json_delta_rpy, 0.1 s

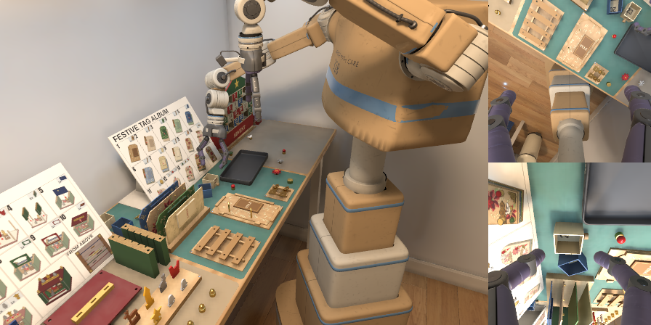R 469 -261 82, 18 30 -94, -86 51 0, 59, tips 0 -38 146, 0 37 147. L 347 -12 381, 0 0 -100, 0 -100 0, 126, tips 0 75 146, 0 -74 147. Base. Camera 473 807 679, -10 -86 -49, -99 14 -5

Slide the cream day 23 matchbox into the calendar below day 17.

{"right": {"position": {"x": 4.0, "y": 4.7, "z": -14.2}, "rotation": {"roll": -0.4, "pitch": 0.6, "yaw": 0.2}}}
